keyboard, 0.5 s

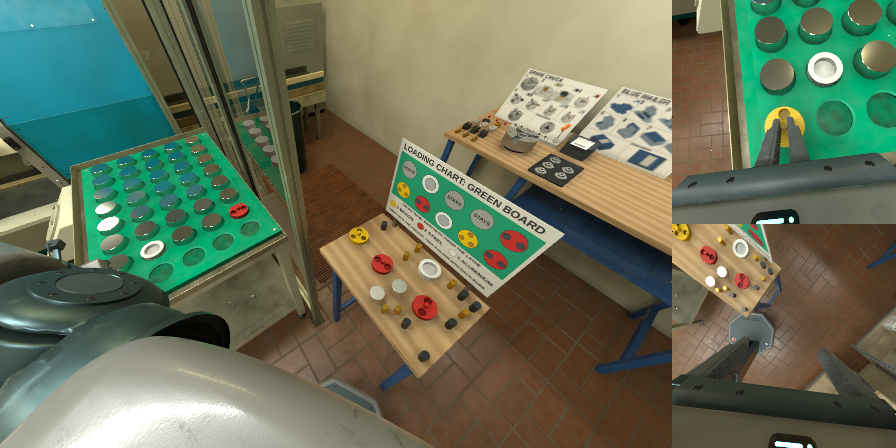R 445 279 25, 0 100 0, 91 0 -42, 128. L -701 683 326, -25 91 34, 81 0 59, 13. Base. Head 25 50. Camera 763, 0 77 64, 100 0 0

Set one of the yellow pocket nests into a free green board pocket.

L> a2 f11 w1 x13
